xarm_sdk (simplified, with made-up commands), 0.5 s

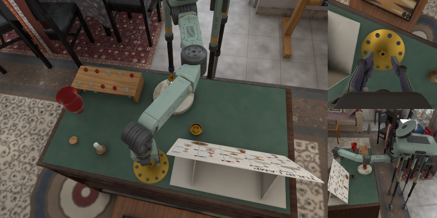R 902 97 71, 0 0 -100, 50 -87 0, 46. Base. Camera 1076 306 920, -41 -25 -88, -37 93 -9
arm.set_servo_cartesian([902.0, 96.5, 70.9, -179.8, -0.2, 29.7])
arm.set_gripper_position(326)
base.move(0.0, 0.0, 0.0)

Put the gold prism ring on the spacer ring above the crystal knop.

arm.set_servo_cartesian([904.3, 94.7, 43.0, -179.8, -0.2, 29.7])
base.move(-0.1, 0.1, 0.0)
